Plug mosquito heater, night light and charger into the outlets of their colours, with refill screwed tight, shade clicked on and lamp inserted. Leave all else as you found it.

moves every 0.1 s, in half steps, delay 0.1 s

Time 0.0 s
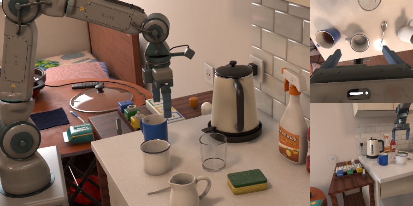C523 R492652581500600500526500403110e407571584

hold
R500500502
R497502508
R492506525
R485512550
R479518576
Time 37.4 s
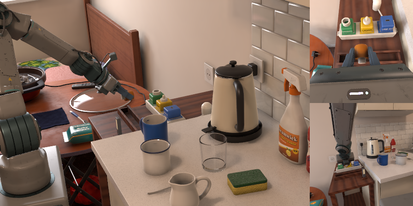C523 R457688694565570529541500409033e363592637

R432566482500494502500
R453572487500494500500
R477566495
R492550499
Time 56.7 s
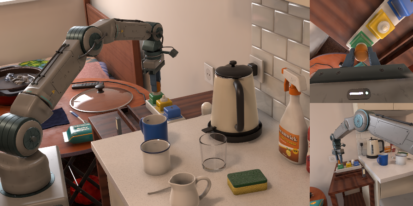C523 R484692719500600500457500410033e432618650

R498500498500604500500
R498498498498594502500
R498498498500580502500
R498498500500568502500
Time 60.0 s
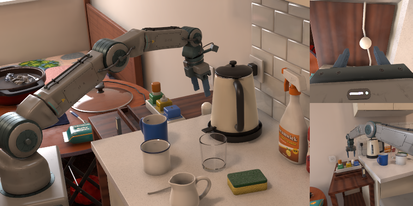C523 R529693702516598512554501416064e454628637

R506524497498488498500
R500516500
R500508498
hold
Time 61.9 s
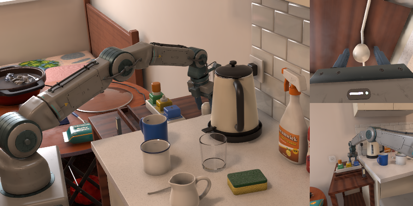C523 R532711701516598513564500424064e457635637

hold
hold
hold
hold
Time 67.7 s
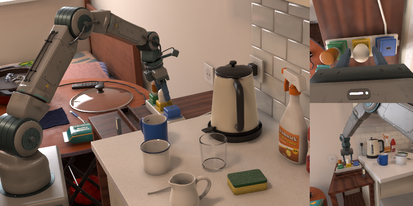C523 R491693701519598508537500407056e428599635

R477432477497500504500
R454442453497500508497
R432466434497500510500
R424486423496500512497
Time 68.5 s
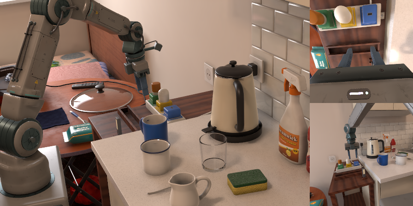C523 R471680680509599504537500407047e415581617

R426524425494500511500
R431528430497500510500
R449530446497500508500
R465528463
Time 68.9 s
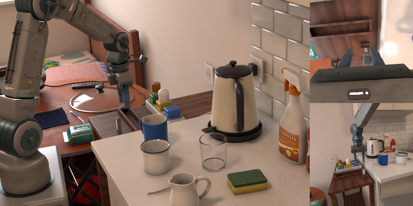C523 R455684664502600501537500407047e408576607

R482526481
R491520493
R498512498
R500506500
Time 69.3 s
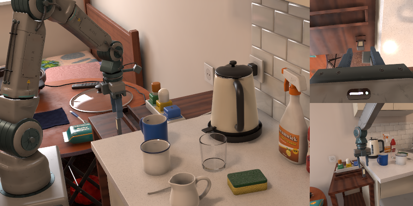C523 R450690659500600500537500407047e407575606

hold
hold
hold
R500506502
R498516502
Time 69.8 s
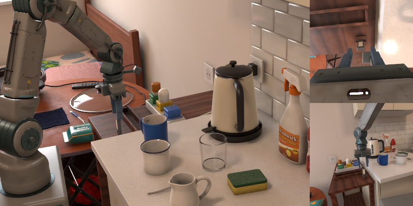C523 R450690659500600500537500407047e408575607

R498538502
R498552500500500502500
R500552500
R502540500
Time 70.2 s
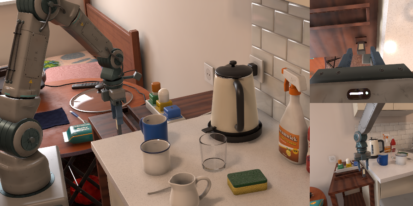C523 R450697659500600500537500407047e411577610

R500522500
R500510500
hold
hold
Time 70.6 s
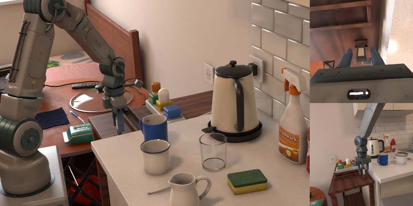C523 R450703660499600500537500407047e413579613

R500500500500500500460
R500500500500500500460
R500500500500500500460
R500500500500500500490
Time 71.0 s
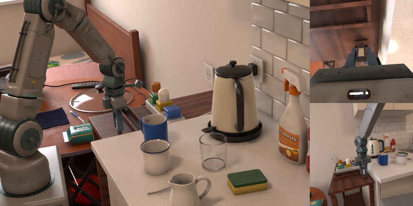C523 R450703660499600500537500407021e413579614

R500498500500500500490
R500496500500500500490
R500488500
R502470500
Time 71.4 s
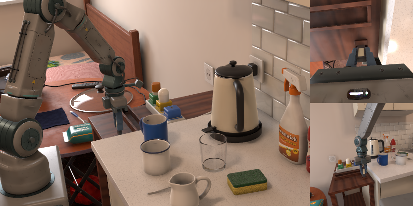C523 R450703660499600500537500407021e413579613

R508450503
R530438514
R557436526
R580446537
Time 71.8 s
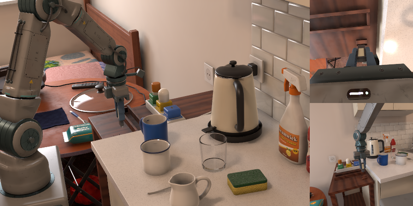C523 R454692662499600500537500407021e411577610

R587458540
R591470543
R593476543
R595482544
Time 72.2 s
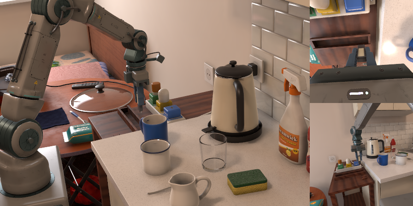C523 R472684670499600499537500407021e418581614

R593488543
R585498542
R576504537
R557512526
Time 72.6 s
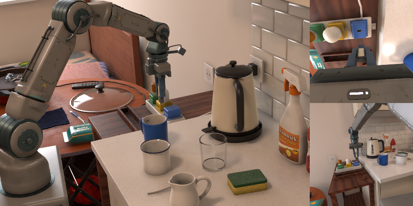C523 R491682680499600499537500407021e430591622

R538518517
R519518509
R507514505
R502510500
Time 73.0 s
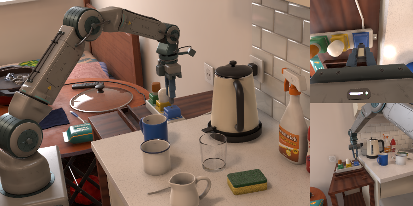C523 R498685683499600500537500407021e437598627

hold
hold
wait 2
R498502500
R498506500
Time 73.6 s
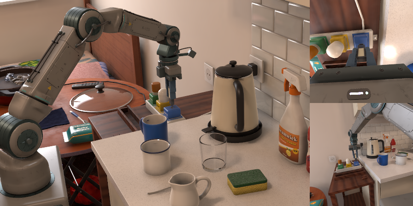C523 R498686683499600500537500407021e437598627

R500510500
R500512500
R500512500
R500512500
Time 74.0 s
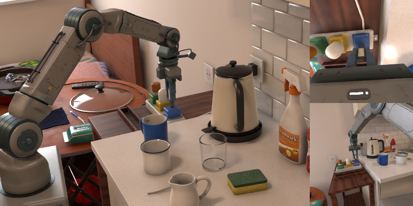C523 R498688683499600500537500407021e437599627

R500516500
R500518500
R500520500
R500522500
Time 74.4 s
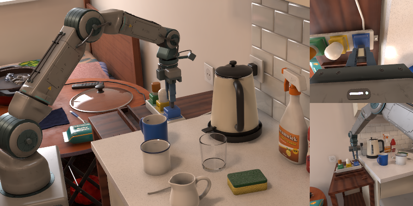C523 R498689683499600500537500407021e437599628

R500522500
R500526500
R500532500
R500538500
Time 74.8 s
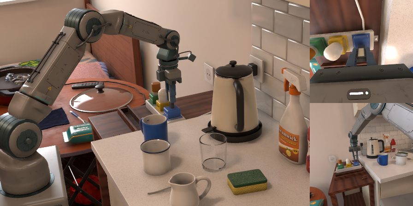C523 R498690683500600500537500407021e438600628

R504502503
R502502500
hold
hold
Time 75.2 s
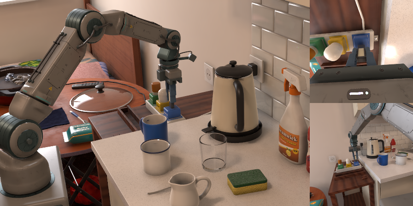C523 R498690683498600499537500407021e438600628

hold
hold
R500500500
R500498500
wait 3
R500498500500500500515
R500500500
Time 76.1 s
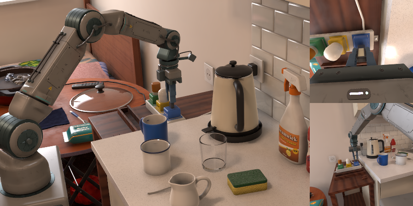C523 R498690683499600500537500407021e438599628

R500496500
R500490500
R500466500
R498440498500500500523
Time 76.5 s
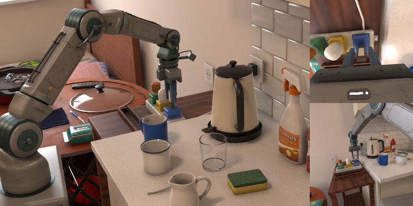C523 R498689683499600500537500407036e437599628

R491414491
R480406481500500500538
R463414464
R446434450500500500521
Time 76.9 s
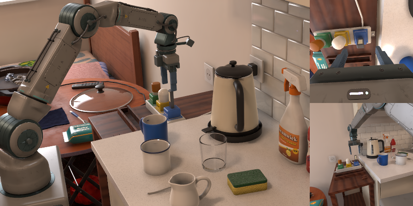C523 R496673682499600500537500407089e433593624

R448458452
R461478464
R479492479
R490496488
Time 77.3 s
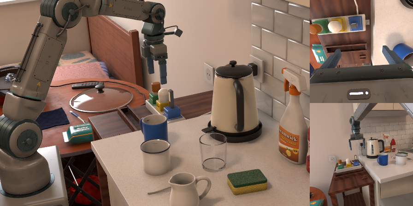C523 R487663673500600500537500407110e424583614

hold
hold
hold
hold
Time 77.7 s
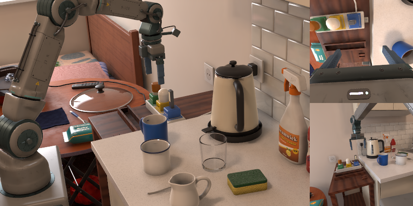C523 R485663671499600500537500407110e422582613

hold
hold
hold
hold
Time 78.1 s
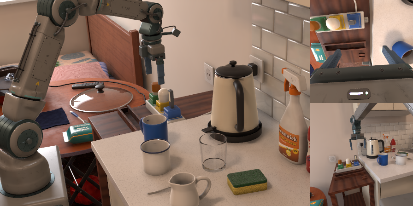C523 R485663671499600500537500407110e422582613

hold
hold
hold
hold
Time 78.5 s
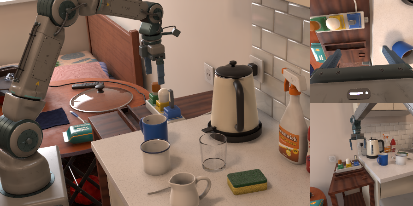C523 R485663671499600500537500407110e422582613

done
